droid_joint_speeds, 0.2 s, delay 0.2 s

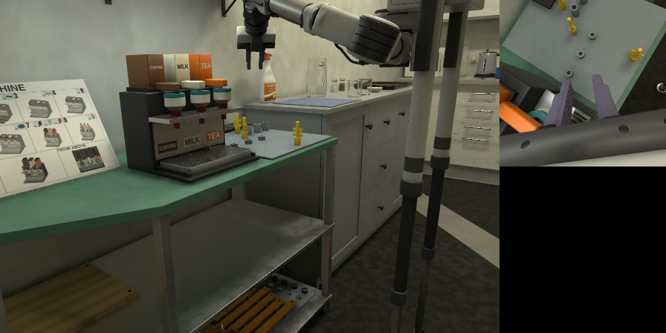R joints -106 90 67 116 60 80 34, 598 222 1094, 40 -44 -80, -74 -68 0, 26. Torso joints 650. Base. Camera -147 1172 1103, 61 -74 -27, -78 -63 -3

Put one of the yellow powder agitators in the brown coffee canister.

[0.09, -0.19, 0.29, 0.36, 0.09, -0.03, 0.30, 0.76, 0.011, 0.000, 0.000, 0.00]
